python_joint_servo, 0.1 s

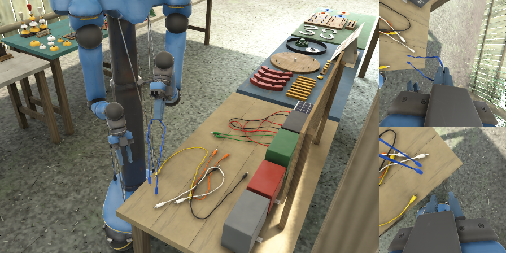R joints 1 -11 131 0 -96 -1, 430 -221 143, 40 0 -91, 0 -100 0, 30. L joints -35 33 119 0 -107 69, 545 -113 407, 58 -41 -70, 34 -67 66, 3. Torso joints 773. Base. Camera 1483 -548 1079, -70 43 -57, 50 86 4
right.servo_j([0.014, -0.199, 2.283, 0.003, -1.668, -0.013])
right.gripper.move(0.030)
left.servo_j([-0.615, 0.571, 2.079, -0.006, -1.859, 1.212])
left.gripper.move(0.003)
torso.move(0.773)
base.move(0.000, 0.000, 0.000)

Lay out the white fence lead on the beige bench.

right.servo_j([0.012, -0.199, 2.284, 0.002, -1.669, -0.011])
left.servo_j([-0.600, 0.488, 2.112, 0.003, -1.864, 1.189])
left.gripper.move(0.000)
